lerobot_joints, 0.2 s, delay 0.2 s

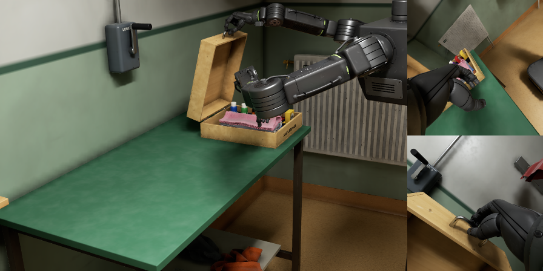R joints 84 21 -68 72 25 -43 54, 760 -45 1237, 65 20 -73, 72 14 68, 5, tips 13 30 105, 20 47 105, 5 49 105, -9 34 54, -18 33 49. L joints 58 61 -68 112 95 -58 -37, 449 171 968, 0 0 -100, -20 98 0, 35, tips 12 -16 104, 20 -63 105, 5 -63 105, -8 -34 56, -18 -32 50. Torso joints 780. Base. Camera -534 1598 1532, 62 -71 -33, -76 -65 -4
{"right_j1.pos": 84.4, "right_j2.pos": 21.1, "right_j3.pos": -68.1, "right_j4.pos": 71.6, "right_j5.pos": 25.4, "right_j6.pos": -42.6, "right_j7.pos": 53.8, "right_grip.pos": 6, "right_thumb_x.pos": 12.6, "right_thumb_y.pos": 30.4, "right_thumb_z.pos": 104.9, "right_index_x.pos": 19.8, "right_index_y.pos": 46.7, "right_index_z.pos": 105.0, "right_middle_x.pos": 5.5, "right_middle_y.pos": 48.8, "right_middle_z.pos": 105.3, "right_ring_x.pos": -8.7, "right_ring_y.pos": 34.4, "right_ring_z.pos": 54.3, "right_little_x.pos": -18.3, "right_little_y.pos": 33.1, "right_little_z.pos": 48.9, "left_j1.pos": 57.8, "left_j2.pos": 60.8, "left_j3.pos": -68.0, "left_j4.pos": 111.6, "left_j5.pos": 94.5, "left_j6.pos": -58.1, "left_j7.pos": -36.8, "left_grip.pos": 43, "left_thumb_x.pos": 12.2, "left_thumb_y.pos": -15.5, "left_thumb_z.pos": 104.3, "left_index_x.pos": 20.1, "left_index_y.pos": -62.6, "left_index_z.pos": 105.2, "left_middle_x.pos": 5.2, "left_middle_y.pos": -63.4, "left_middle_z.pos": 105.0, "left_ring_x.pos": -8.2, "left_ring_y.pos": -33.5, "left_ring_z.pos": 55.5, "left_little_x.pos": -18.2, "left_little_y.pos": -32.2, "left_little_z.pos": 49.7, "t1.pos": 780.1, "forward.pos": 0.0, "left.pos": 0.0, "turn_left.pos": 0.0}

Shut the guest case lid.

{"right_j1.pos": 85.2, "right_j2.pos": 18.8, "right_j3.pos": -68.2, "right_j4.pos": 66.3, "right_j5.pos": 26.6, "right_j6.pos": -39.9, "right_j7.pos": 51.9, "right_grip.pos": 4, "right_thumb_x.pos": 12.6, "right_thumb_y.pos": 31.7, "right_thumb_z.pos": 104.6, "right_index_x.pos": 20.0, "right_index_y.pos": 46.4, "right_index_z.pos": 105.4, "right_middle_x.pos": 5.4, "right_middle_y.pos": 48.9, "right_middle_z.pos": 105.3, "right_ring_x.pos": -8.7, "right_ring_y.pos": 34.4, "right_ring_z.pos": 54.5, "right_little_x.pos": -17.7, "right_little_y.pos": 33.1, "right_little_z.pos": 48.4, "left_j1.pos": 57.8, "left_j2.pos": 60.8, "left_j3.pos": -68.0, "left_j4.pos": 111.6, "left_j5.pos": 94.6, "left_j6.pos": -58.1, "left_j7.pos": -36.8, "left_grip.pos": 44, "left_thumb_x.pos": 12.3, "left_thumb_y.pos": -15.3, "left_thumb_z.pos": 104.3, "left_index_x.pos": 20.0, "left_index_y.pos": -61.7, "left_index_z.pos": 105.2, "left_middle_x.pos": 5.1, "left_middle_y.pos": -63.5, "left_middle_z.pos": 104.9, "left_ring_x.pos": -8.3, "left_ring_y.pos": -33.4, "left_ring_z.pos": 55.5, "left_little_x.pos": -18.0, "left_little_y.pos": -32.3, "left_little_z.pos": 49.8, "t1.pos": 780.1, "forward.pos": -10.0, "left.pos": -1.4, "turn_left.pos": 0.0}
